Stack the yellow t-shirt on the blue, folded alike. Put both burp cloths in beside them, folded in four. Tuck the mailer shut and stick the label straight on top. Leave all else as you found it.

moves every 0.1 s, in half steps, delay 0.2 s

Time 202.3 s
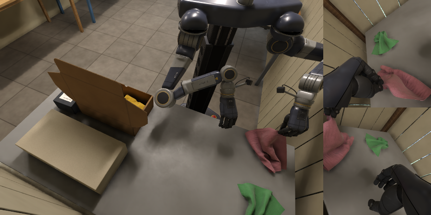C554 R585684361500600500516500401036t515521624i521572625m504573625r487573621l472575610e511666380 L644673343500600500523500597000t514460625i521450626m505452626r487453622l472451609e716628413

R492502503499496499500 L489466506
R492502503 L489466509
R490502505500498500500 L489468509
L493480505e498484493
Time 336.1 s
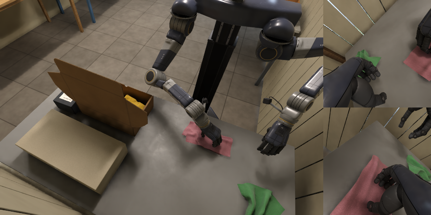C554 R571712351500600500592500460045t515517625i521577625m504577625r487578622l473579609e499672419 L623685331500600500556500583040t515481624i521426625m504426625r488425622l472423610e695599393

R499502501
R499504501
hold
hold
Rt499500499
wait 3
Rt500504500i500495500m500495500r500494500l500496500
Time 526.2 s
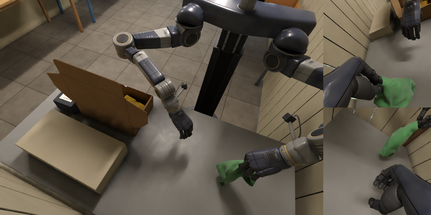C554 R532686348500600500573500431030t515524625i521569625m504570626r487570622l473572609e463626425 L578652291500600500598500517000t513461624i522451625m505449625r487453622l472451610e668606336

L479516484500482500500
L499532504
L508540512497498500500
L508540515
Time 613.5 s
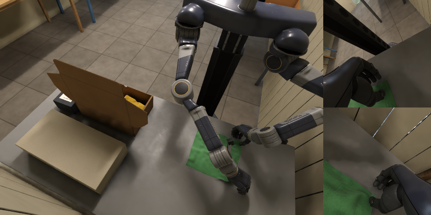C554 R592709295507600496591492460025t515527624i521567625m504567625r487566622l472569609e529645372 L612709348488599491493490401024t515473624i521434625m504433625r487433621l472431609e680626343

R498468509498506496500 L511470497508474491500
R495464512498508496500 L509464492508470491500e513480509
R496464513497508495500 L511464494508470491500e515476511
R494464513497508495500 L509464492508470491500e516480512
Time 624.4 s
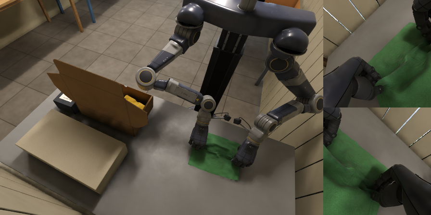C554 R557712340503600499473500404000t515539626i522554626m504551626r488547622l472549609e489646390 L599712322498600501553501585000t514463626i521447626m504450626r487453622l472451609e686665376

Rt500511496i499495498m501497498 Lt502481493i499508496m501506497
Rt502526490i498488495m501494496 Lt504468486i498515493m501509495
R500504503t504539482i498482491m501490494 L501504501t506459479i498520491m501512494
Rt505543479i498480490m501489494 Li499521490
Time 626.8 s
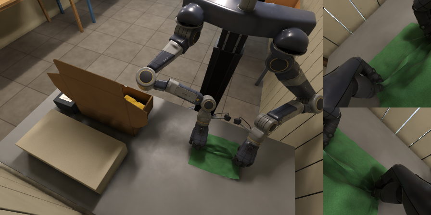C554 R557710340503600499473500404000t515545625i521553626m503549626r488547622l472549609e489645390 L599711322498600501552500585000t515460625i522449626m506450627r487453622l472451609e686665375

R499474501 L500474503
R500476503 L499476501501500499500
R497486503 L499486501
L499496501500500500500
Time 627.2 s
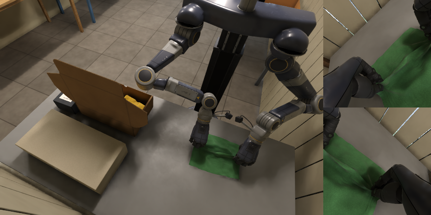C554 R557705340503600499473500404000t515545625i521553626m503549626r488547622l472549609e488643390 L599705322498600502552499585000t515460625i522449626m506450627r487453622l472451609e686664373

hold
hold
hold
hold
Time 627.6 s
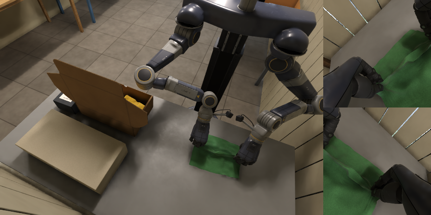C554 R557705340503600499473500404000t515545625i521553626m503549626r488547622l472549609e488643390 L599705322498600502552499585000t515460625i522449626m506450627r487453622l472451609e686663373

L501500501
hold
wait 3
R500480497e501484493 L499480499
R498460493e497474492 L497460495
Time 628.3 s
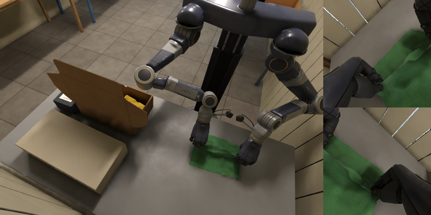C554 R557705340503600499473500404000t515545625i521553626m503549626r488547622l472549609e488643390 L599705321498600502552499585000t515460625i522449626m506450627r487453622l472451609e686663373

R497454495e494474495 L495454493
R495456493 L495454493499500501500
R495456493500498500500 L494454495
R495456493 L495456493
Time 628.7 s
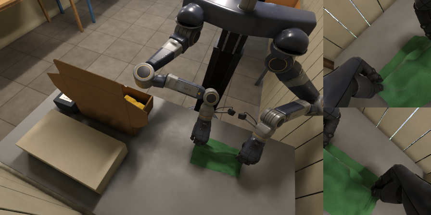C554 R556696338503600499473500404000t515545625i521553626m503549626r488547622l472549609e487638389 L598696320498600502552500585000t515460625i522449626m506450627r487453622l472451609e686660368

R492458485 L492458485497500500500
R490462478497500500500e498478496 L489460479496500502500
R487464475496500502500e498476496 L487464475497500503500
R487464475496500502500e497478497 L489464474496500502500
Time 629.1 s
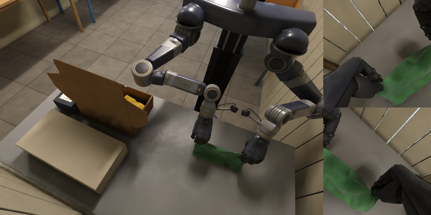C554 R555686334503600498473499404000t515545625i521553626m503549626r488547622l472549609e486633388 L596686316497600500552502585000t515460625i522449626m506450627r487453622l472451609e684657362

R487462475494500500500e499482499 L487464475495500503500
R487466475493500502500e500480497 L487466475495500503500
R486480471 L487478472496500502500
R484492467496500502500 L486492468496500502500e485490478
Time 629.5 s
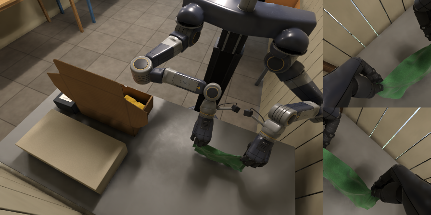C554 R552678327501600494473495404000t515544625i521553626m503549626r488547622l472549609e485629388 L593678309495600497552506585000t515460625i522449626m506450627r487453622l472451609e682653356

R483498466494500500500 L483500466495500503500e486494482
R483500466494500500500 L483500466495500503500
R484500467494500500500 L485498465495500503500
R486502471493500502500 L486500468
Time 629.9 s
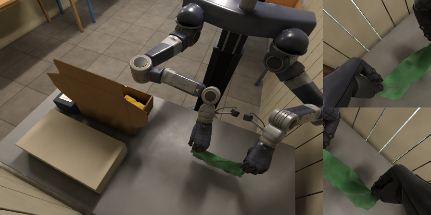C554 R548678319501600491473492404000t515544625i521553626m503549626r488547622l472549609e485628388 L590678301493600494552509585000t515460625i522449626m506450627r487453622l472451609e679652352

R494512489493502502500 L494512489495500503500
R503522508492500503500 L502522510492500506500
R507528519490500502500e499514504 L507528517492500506500
R507528519490500502500 L508528518490500505500
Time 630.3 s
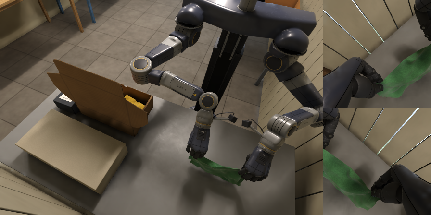C554 R547682317499599486474486405000t515544625i521553626m503549626r488547622l472549609e486630388 L589682298490599489552514584000t515460625i522449626m506450626r487453622l472451609e678655353

R504528517490500502500 L505528518490500505500
R505530518490500502500 L505530518493500505500e511524539
R508530524492500503500 L510530522493500505500
R510530528492500503500 L513528528493500505500
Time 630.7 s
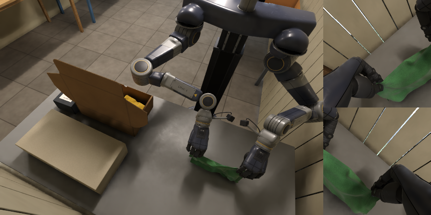C554 R548687319497598480474480406000t515544625i521553626m503549626r488547622l472549609e485635389 L590688301487598484551521583000t515460625i522449626m506450626r487453622l472451609e681662362

R512528529490500502500 L512528529493500505500
R512528529492500500500 L512528529492500503500
R512530529493500502500e506520503 L512530529492500503500
R512530529492500503500e508518500 L512528529493500505500
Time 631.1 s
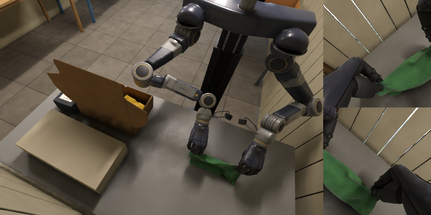C554 R551694325496596473474473407000t515544625i521553626m503549626r488547622l472549609e486641391 L593694307484596478551527582000t515460625i522449626m506450626r487453622l472451609e683668375

R512524529492500503500 L512524529493500505500
R513520530493502502500 L512520529495500503500
R513518530493500502500 L512520529495500503500e516492539
R512520529493500502500 L512520529495500503500e523482531
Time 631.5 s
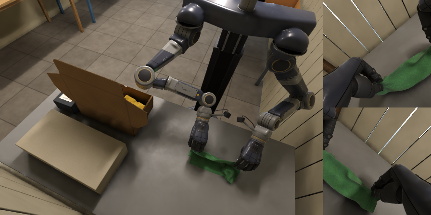C554 R553700331494594468475467409000t515544625i521553626m503549626r488547622l472549609e488645391 L595700313480594473550533580000t515460625i522450625m506450626r487453622l472451609e685671388

R510520528493500502500 L513518530495500503500e521482530
R512520529493500502500 L512518529496500504500e519484530
R510518531494500500500 L512520529495500503500e522476520
R512518529494500500500 L512520529495500503500e529466504
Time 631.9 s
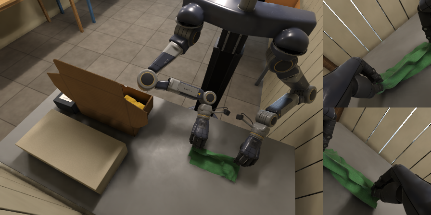C554 R556704337492592463475462411000t515544625i521553626m503549626r488547622l472549609e490650392 L598704319478592469548538579000t515460625i522450625m506450626r487453622l472451609e689667396

R511516526496500502500 L511514526e527466494
R508510524 L511510523499500501500e521470492
R507508522499500501500 L510508522e518472492
R507508522 L508508524e515474492
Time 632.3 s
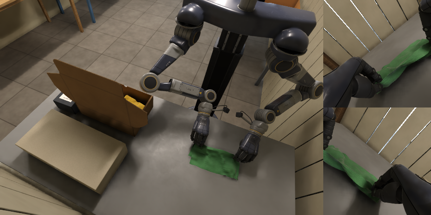C554 R558708343492591460476459412000t515544625i521552626m503549626r488547622l472549609e493654392 L600708325476591466548541578000t514459625i522449626m506450627r487453622l472451609e695660397

R510508522 L507508522497500500500e512478492
R510508522497500500500 L508508521e512480492
R506504514 L504504514e508486494
R500500506 L500500506e503494494
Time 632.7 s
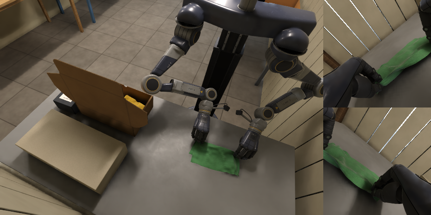C554 R560710347491591459476458413000t515544625i521552626m503549626r488547622l472549609e495656392 L602710329476591465547542577000t514459625i522449626m506450627r487453622l472451609e698655396

hold
hold
hold
hold
hold
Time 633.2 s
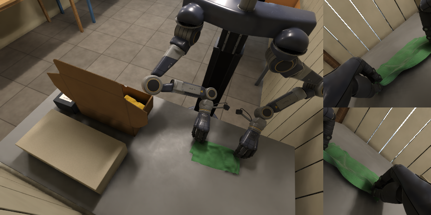C554 R560710347491591459476458413000t515544625i521552626m503549626r488547622l472549609e495656392 L602710329476591465548542577000t514458625i523449626m506450627r487453622l472451609e698655395

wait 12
Rt504532484i498482492m502492495r499502500l500502500 Lt505467483i497517492m499511494r500498500l500499500e501498496
Rt502514493i499494497m501502498r499510501l499507501 Lt503485492i498504497m498500497r500492500l499494500e504494490
R499500501500502500500t500491499i500508500m500513499r500514500l499516501 Lt502506499i499490500m498491498r500482502l500484500
Rt499482500i499513499m500513500r500515500l500519500 Lt502515500i500485501m498485499r499481501l500481500
R499500504504500498500t499480500i499512498m500514500r500510499l501513499 L500498503504500498500t502517501i500486500m499486500r500489499l501489500
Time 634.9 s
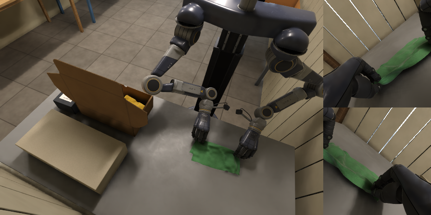C554 R560710347491591459475458413001t516542624i522557626m504557625r487558622l471560610e495657392 L602710329476591465548542577001t514460623i521443625m505444625r487440623l471440610e698654394

R500500506510500498500t499488500i499508499m500507500r500507499l501505499 L502498504507500495500t500511501i500493500m499492501l501495500
R503498505511500497500t500497500i500502500r500503500 L500498506508500494500t500503500m500498500
R503498505511500497500 L500500508511500494500
R502498510511500497500 L502500510511500494500i500501500
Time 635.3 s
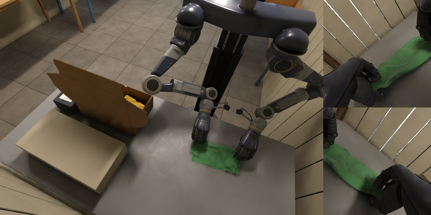C554 R561710348492593464474464410026t515526624i521567625m504567625r487566621l472569609e495656393 L602710330478593470549537579025t515474624i521433626m504433626r487433621l473431610e699651389

R504498514514500496500 L505498512511500494500
R505498515514500496500e499496499 L505496515512500492500
R506498514514500496500 L505498515514500491500
R506500514514500496500 L505498515512500492500
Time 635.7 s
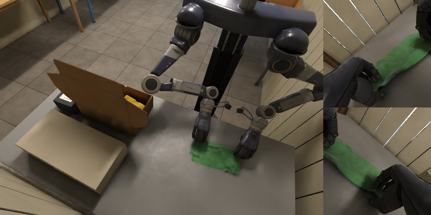C554 R562710351495596474473474407025t515527624i521566625m504567625r487567622l472569609e494656393 L604710332483596479550527582024t515473624i521434626m504433625r487433621l473431610e700645381

R505500515515500495500 L505498515512500492500
R505498518515500495500 L505498518512500492500
R508496521514500496500 L505498521514502491500
R510496522514500496500 L508498521514500491500e492466461
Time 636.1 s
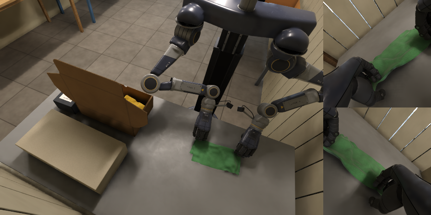C554 R563710354498599485473485405025t515527624i521566625m504567625r487567622l472569609e493656394 L605710336489599488552516584024t515473624i521434626m504433625r487433621l473431610e699639373

R507496519515500495500 L508494518512500492500
R502482507511500497500e494490497 L502482507512500492500
R495468493507500498500e491480492 L496468496511500491500
R492462488505500497500e490480493 L494462492511500491500
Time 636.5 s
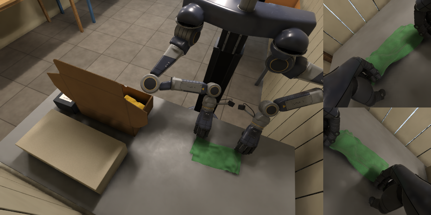C554 R565707357501600496473497404025t515527624i521566625m504567625r487567622l472569609e493657394 L607707339496600500552502585024t515473624i521434626m504433625r487433621l473431610e697631365

R491462486505498497500 L494462489511500494500
R485464481503494500500 L492464476505502497500
R482468476501490501500 L491468465499502499500
R479470473500486503500 L491470459494502500500
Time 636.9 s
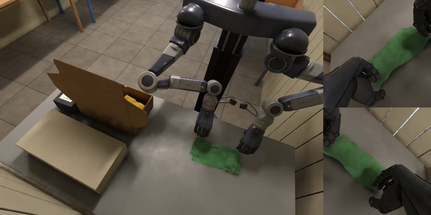C554 R562699353502600500476500403025t515527624i521566625m504567625r487567622l472569609e491652393 L605699334500600505553495585024t515473624i521434626m504433625r487433621l473431610e693618356

R477472472500486503500 L492472458
R477472472500486500500 L491472459497502500500
R477472472500486500500e475468510 L491470459496502502500e484458488
R477472472499488501500e478466507 L491470459496502502500
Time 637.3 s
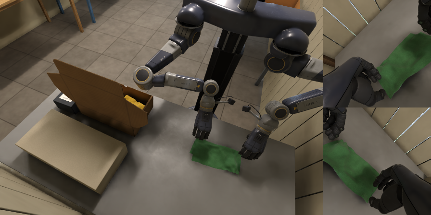C554 R557693346501600501486501401025t515527624i521566625m504567625r487567622l472569609e485646395 L603693325500600502554498584024t515473624i521434626m504433625r487433621l473431610e690610353

R480472474499488501500 L494472462494502500500
R486482485 L496482478
hold
L500498500500500500500
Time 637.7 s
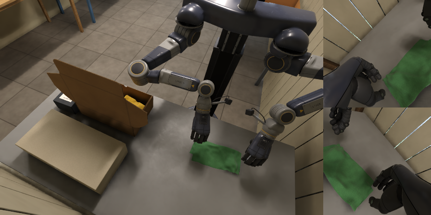C554 R554689342500600500493500400025t515527624i521566625m504567625r487567622l472569609e481641396 L602689318500600500555500583024t515473624i521434626m504433625r487433621l473431610e687603351

L500500503
hold
hold
hold
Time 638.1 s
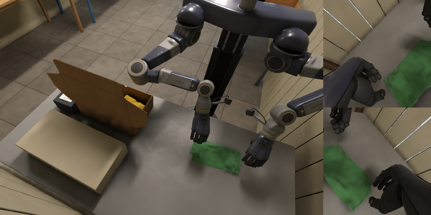C554 R554689342500600500493500400025t515527624i521566625m504567625r487567622l472569609e481641396 L602689318500600500555500583024t515473624i521434626m504433625r487433621l473431610e687603351

Le512530505
Le523562513
Le525578517
Le522576517
Le517580520
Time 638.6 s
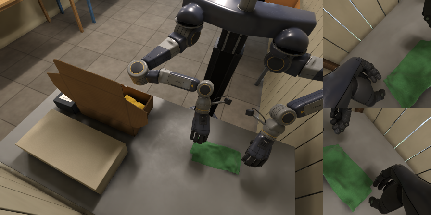C554 R554689342500600500493500400025t515527624i521566625m504567625r487567622l472569609e481641396 L602689318500600500555500583024t515473624i521434626m504433625r487433621l473431610e691614354

Le508584521
L499498501e503582521
Le497584524
Le490586526
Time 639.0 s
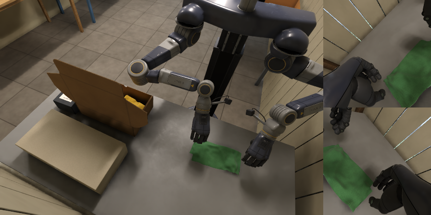C554 R554689342500600500493500400025t515527624i521566625m504567625r487567622l472569609e481641396 L602689318500600500555500583024t515473624i521434626m504433625r487433621l473431610e694632359

Le484584526
Le479580527
Le473578527
Le466576526
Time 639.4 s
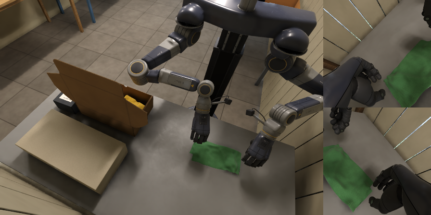C554 R554689342500600500493500400025t515527624i521566625m504567625r487567622l472569609e481641396 L602689318500600500555500583024t515473624i521434626m504433625r487433621l473431610e691650365

Le460574526
Le456570528
R500498503500498500500t500499500i500501500m500501500r500501500l500501500 Le452564527
R503500500500490500500t500491500i500509500m500509500r500510500l500510500 L501498499500504500500e466544520
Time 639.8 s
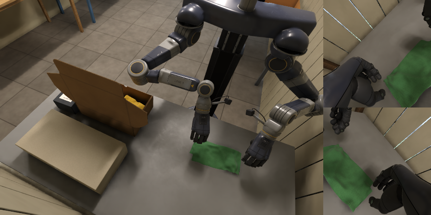C554 R554689342500600500493500400025t515527624i521566625m504567625r487567622l472569609e481641396 L602689318500600500555500583024t515473624i521434626m504433625r487433621l473431610e682667372

R510504495500480500500t500490500i500510500m500510500 L507496493497508500500
R512506492500472500500t500493500m500507500 L511496491496510502500
R514504494500470500500 L512494489497512503500
R514504494499470501500 L512494489497512503500
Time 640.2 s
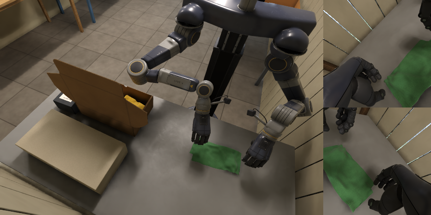C554 R555689341500600501504501400041t515519624i521575625m504575625r487576622l472578609e480640397 L603688317499600499559501581024t515473624i521434626m504433625r487433621l473431610e679672376

R515504492499470499500e494484500 L511496488497510503500
R515504492499470499500e494486500 L509496490497510503500
R514504494500470500500 L509494490496512502500
R514504494500470500500 L512494489496512502500
